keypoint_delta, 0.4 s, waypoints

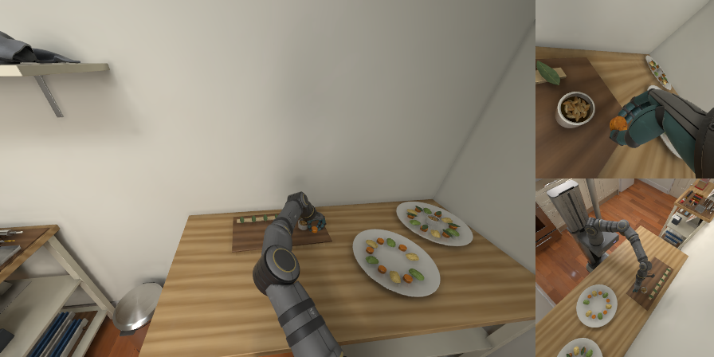R 208 633 609, 1 100 0, 94 -1 34, 23, tips 13 21 104, 18 57 105, 3 57 105. Base. Camera 689, 0 52 85, 100 0 0

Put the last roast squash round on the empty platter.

R649483437502501510497501491t500502500i500499500m500499500 B500500500
